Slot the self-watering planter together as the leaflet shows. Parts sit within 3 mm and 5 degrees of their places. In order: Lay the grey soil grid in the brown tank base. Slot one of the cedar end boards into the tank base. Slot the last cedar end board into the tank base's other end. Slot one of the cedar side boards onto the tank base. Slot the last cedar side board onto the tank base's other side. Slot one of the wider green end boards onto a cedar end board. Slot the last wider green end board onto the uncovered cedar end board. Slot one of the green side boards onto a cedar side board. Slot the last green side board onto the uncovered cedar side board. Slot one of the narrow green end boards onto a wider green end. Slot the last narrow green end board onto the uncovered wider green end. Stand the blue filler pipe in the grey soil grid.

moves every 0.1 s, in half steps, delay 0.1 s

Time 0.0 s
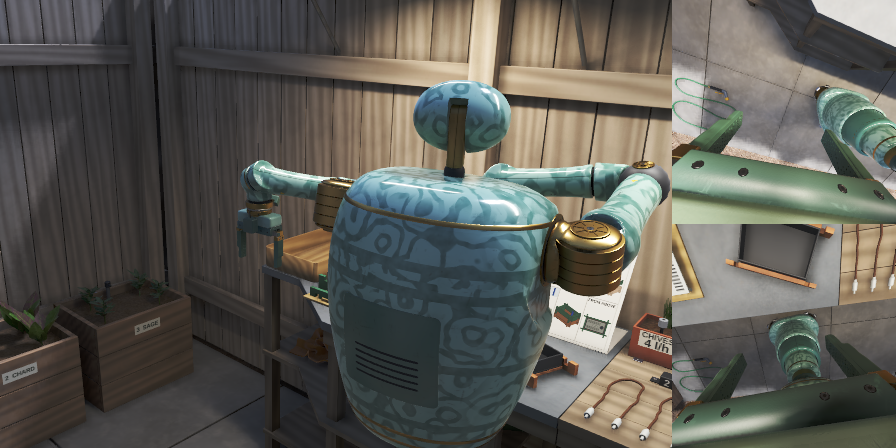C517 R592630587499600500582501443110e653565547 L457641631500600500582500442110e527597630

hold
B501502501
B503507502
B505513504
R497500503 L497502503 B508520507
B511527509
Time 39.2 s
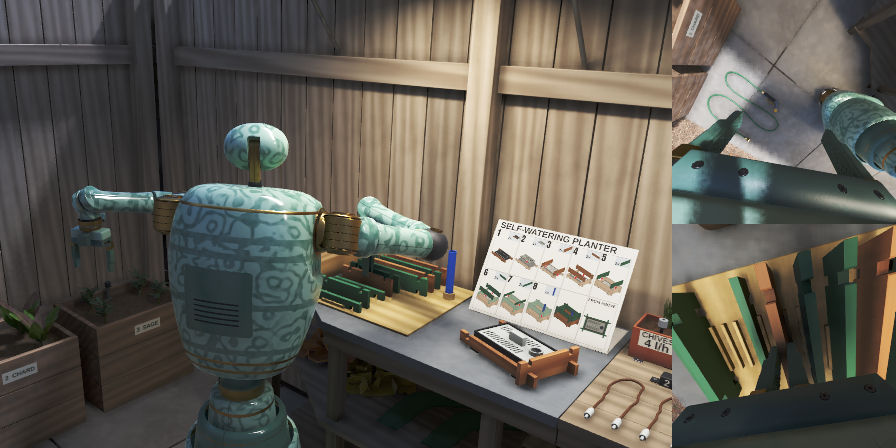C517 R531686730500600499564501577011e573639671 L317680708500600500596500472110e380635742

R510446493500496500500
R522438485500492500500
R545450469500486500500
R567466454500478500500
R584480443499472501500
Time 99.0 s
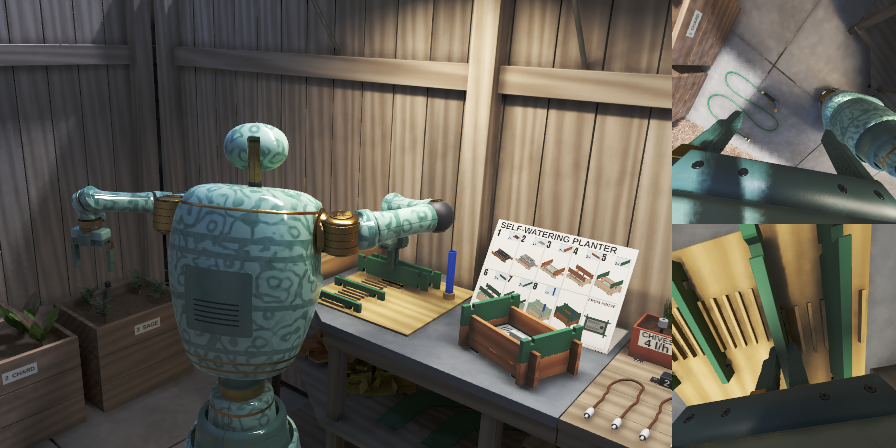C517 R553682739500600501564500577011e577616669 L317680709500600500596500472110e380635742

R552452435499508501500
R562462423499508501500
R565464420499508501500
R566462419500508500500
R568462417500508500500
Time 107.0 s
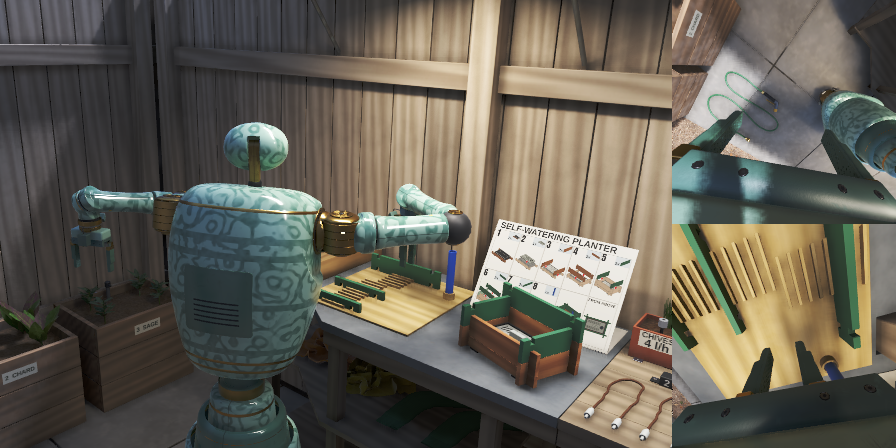C517 R562674725500600499569501573032e582621656 L317680708500600500596500472110e380635742

R509514615501492499500
R510516608501494499500
R511516599503494500500
R510518578
R507520551503496497500
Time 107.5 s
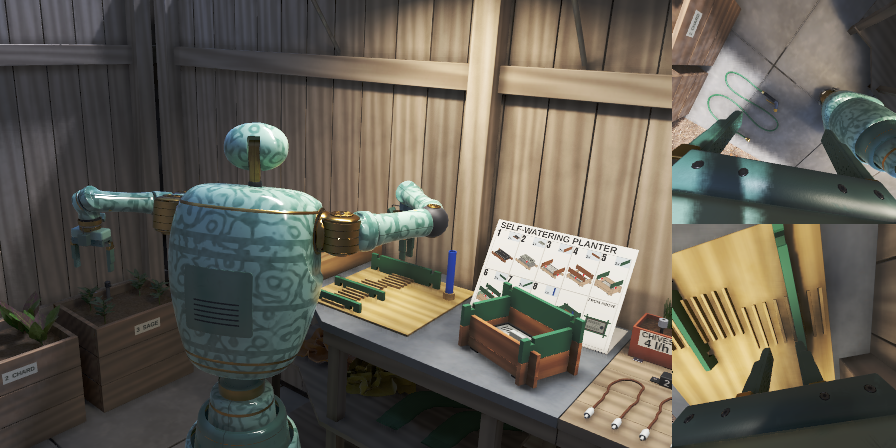C517 R564679751499600499565501576032e571624679 L317680709500600500596500472110e380635742

R505516531503498497500
R504512519
hold
R501502501
hold
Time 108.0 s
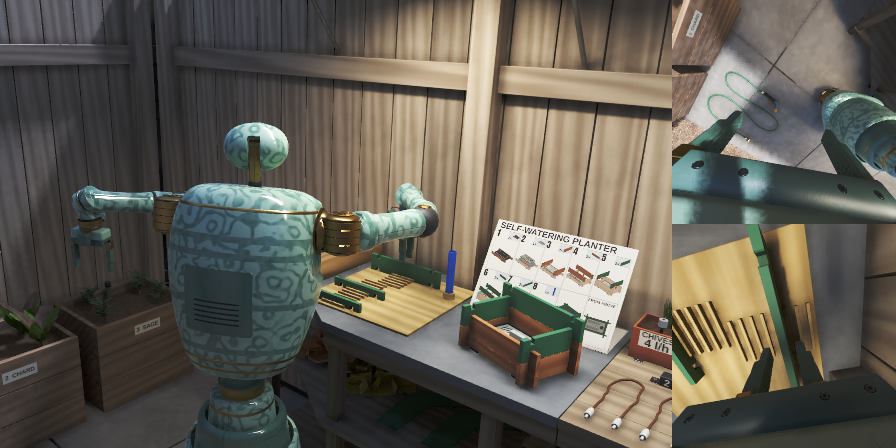C517 R565681756500600500564500577032e567626683 L317680708500600500596500472110e380635742

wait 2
R499514499
R499526499
R499532499
R500530500
R500524497
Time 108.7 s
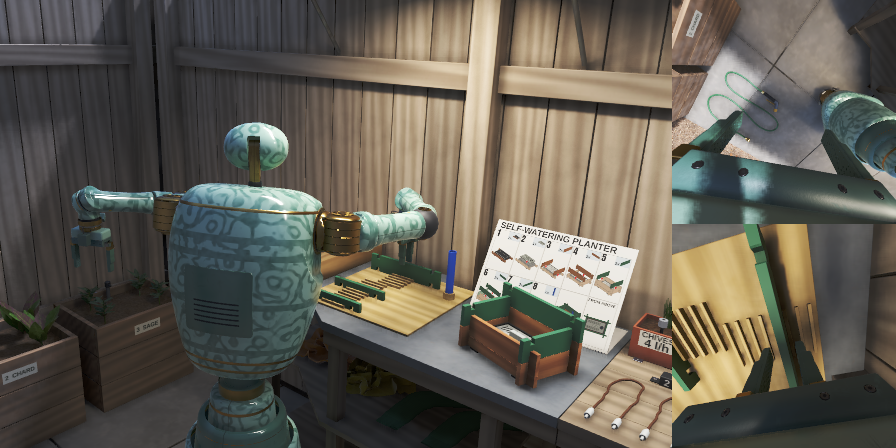C517 R565687756500600500564500577032e567629683 L317680708500600500596500472110e380635742

R501516499
R501508499
hold
R499500499
R499500499500500500468
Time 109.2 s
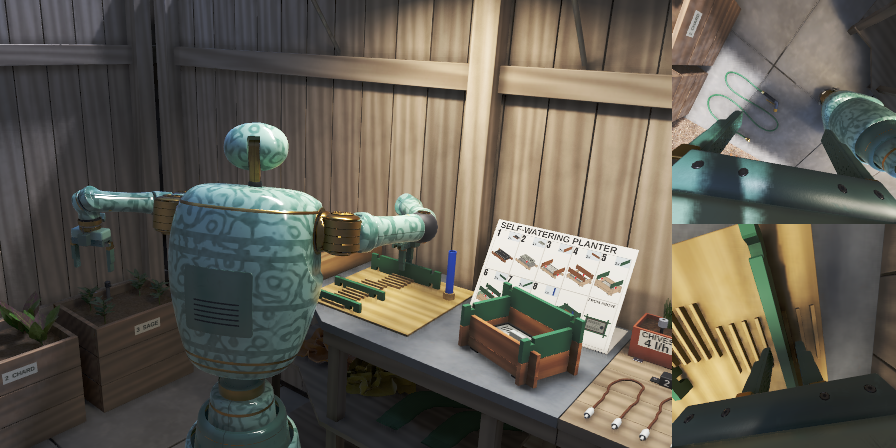C517 R565690756500600500564500577032e567630683 L317680708500600500596500472110e380635742

hold
R500498500
hold
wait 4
R499496499
hold
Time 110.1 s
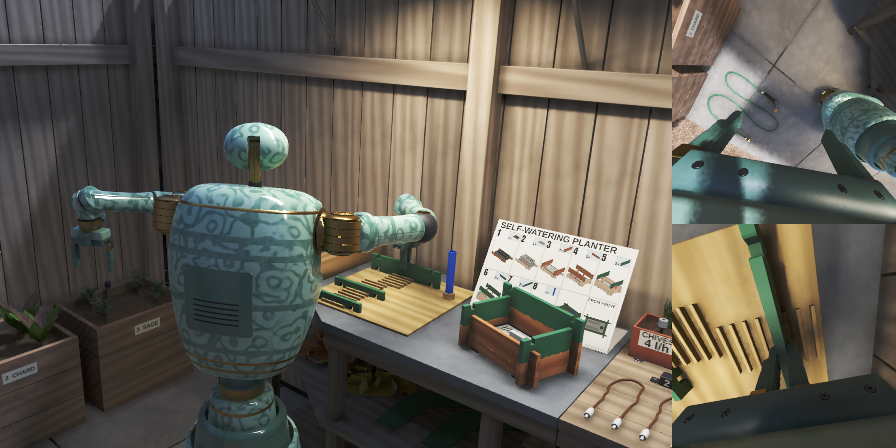C517 R565690756500600500564500577011e567630683 L317680708500600500596500472110e380635742

hold
hold
R500482500
R499464499
R497436494
R498416486e515452486
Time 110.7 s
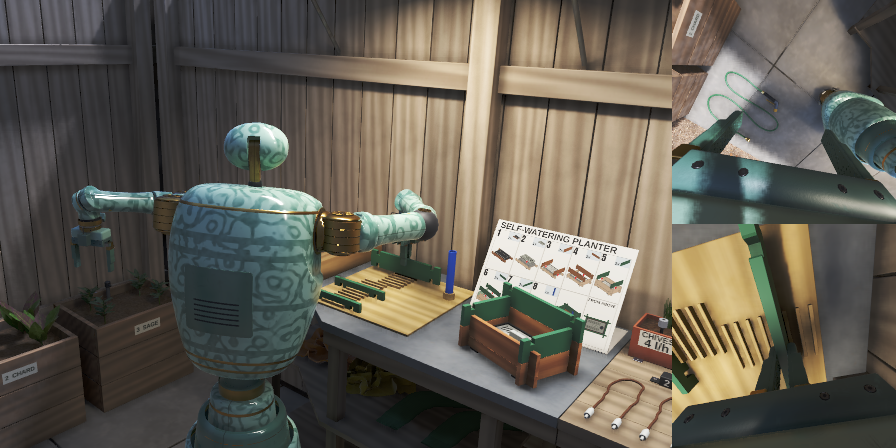C517 R565683755500600500564500577011e568627682 L317680708500600500596500472110e380635742

R495402474500502500500
R494398462500504500500
R492396453
R492398450499502501500
R492404450499504501500
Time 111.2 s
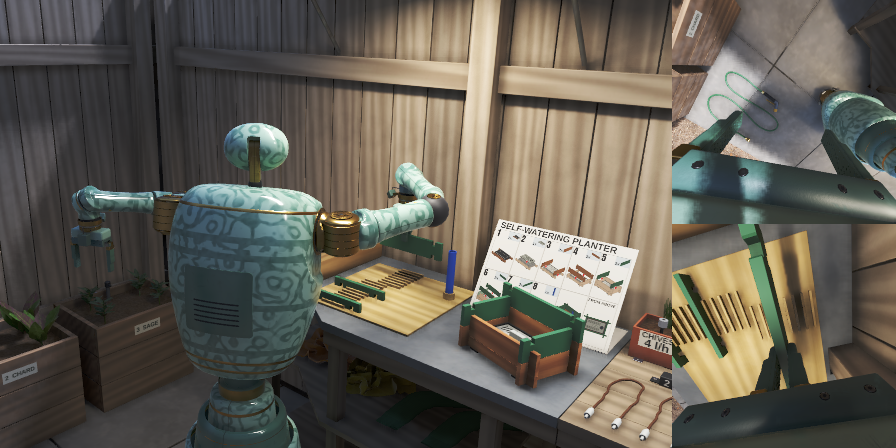C517 R563657746501600501565499576011e574613674 L317679708500600500596500472110e380635742

R491414446499504501500
R490440430499504501500
R490468413499506501500
R491492399499508501500
R491502391499508501500
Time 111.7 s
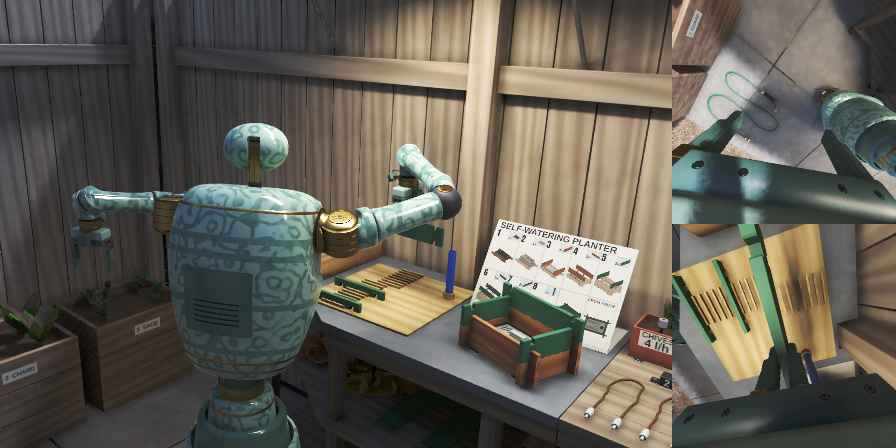C517 R561644726500600501569499572011e580607658 L317680708500600500596500472110e380635742

R491506388499508501500
R495506387499508501500
R503508385497508500500
R507508387497508500500
R512506390499508501500
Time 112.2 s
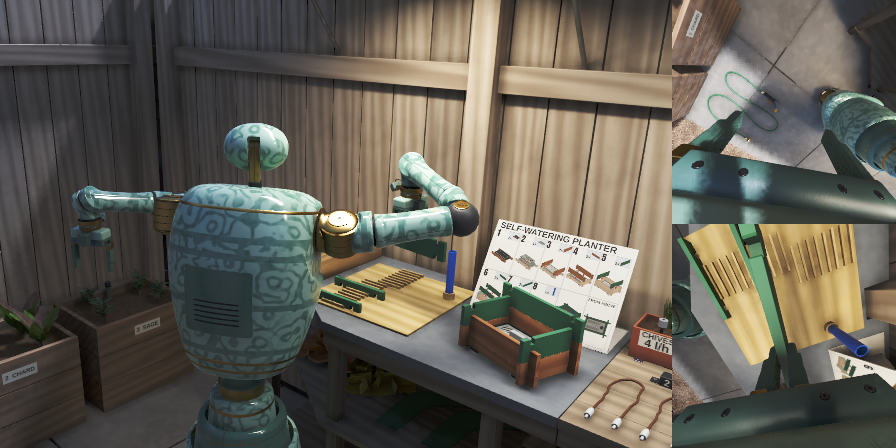C517 R560646698501600501574499567011e585612632 L317679708500600500596500472110e380635742

R516506392499508501500
R516504414499506501500
R516504438497506500500
R514504454
R514504457499504501500e488510451 Le500498500
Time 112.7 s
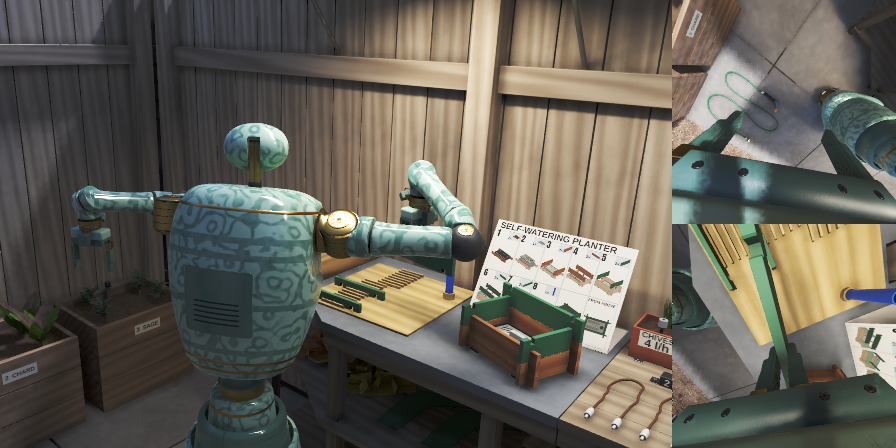C517 R564647678500600501578499563011e583621613 L317680708500600500596500472110e379635742

R520502448500504500500e481504441
R532504426499506499500e468500415
R543504408500508500500e453498394
R552506400499508501500e442494390
R557506403499508501500e438490404
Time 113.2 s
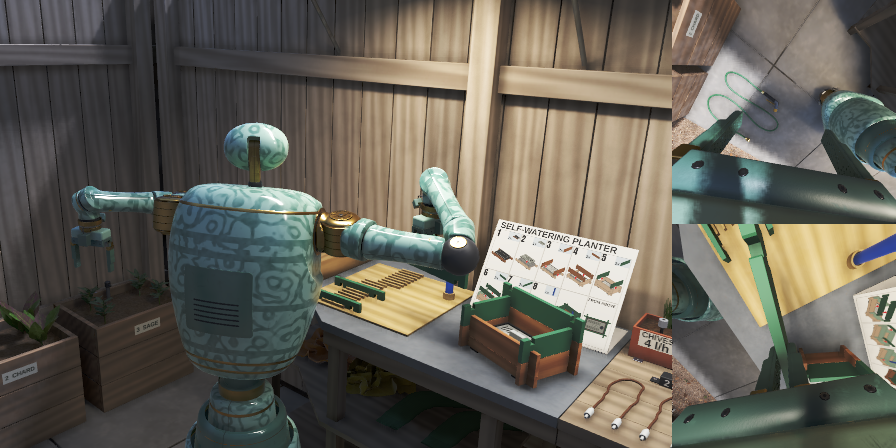C517 R573649658500600501581500559011e574621590 L317679708500600500596500472110e380635742

R563506409499508499500e436486414
R567506410499508499500e440482430
R570506413499508499500e447480446
R574506415500508500500e453482456
R576506418500508500500e466494469
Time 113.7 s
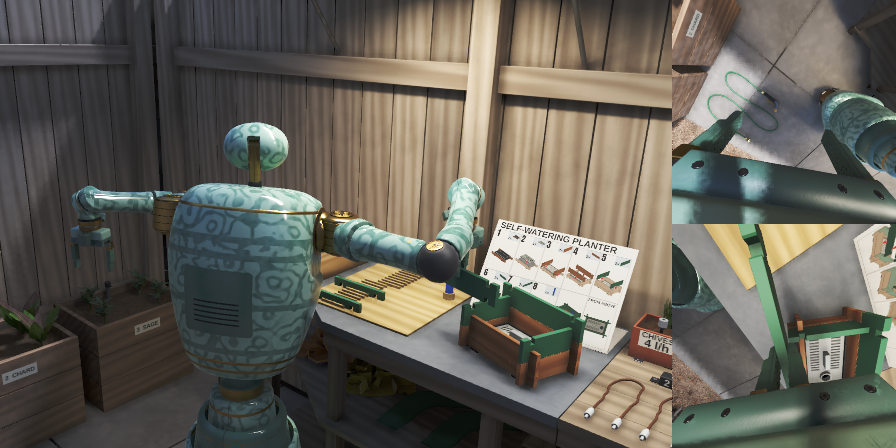C517 R591651635500600501585500553011e559617573 L317680708500600500596500472110e380635742

R576506421499508499500
R573508426499508499500e490504493
R567510434499508499500e499506499
R550516451e501510501
R532520470499502499500e506516503
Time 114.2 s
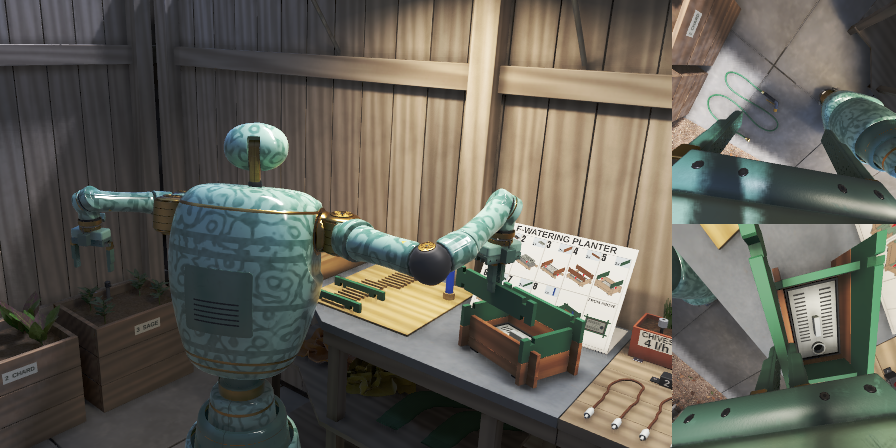C517 R608653617500600500588500548011e556618571 L317679708500600500596500472110e380635742

R519518485500502500500
R510512493
hold
R500502500
hold
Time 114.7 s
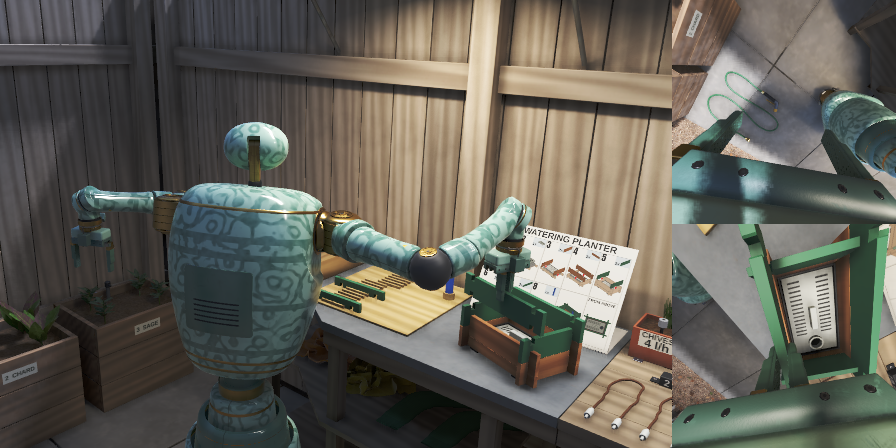C517 R611656615500600500588500547011e556620571 L317680708500600500596500472110e380635742

hold
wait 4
R499514499
R499528499
R499532499
R500528500
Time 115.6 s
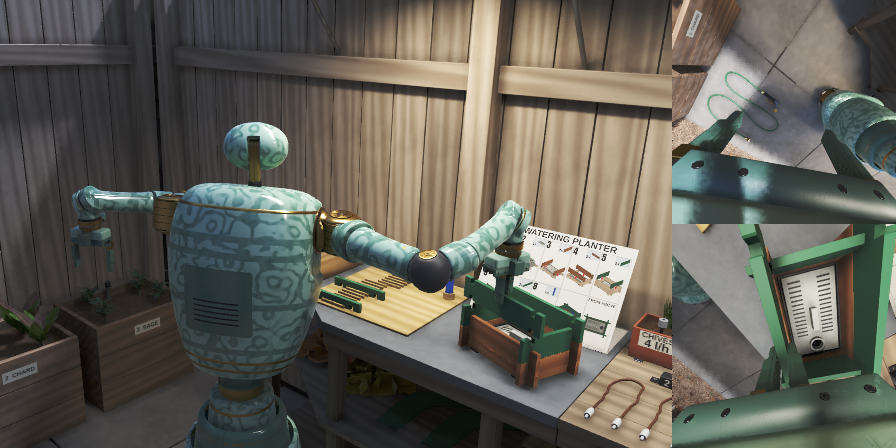C517 R611660615500600500588500547011e556623571 L317679708500600500596500472110e380635742

R499524499
R499520499500500497500
R499518499e499522501
R500518500500500500500
R500518500
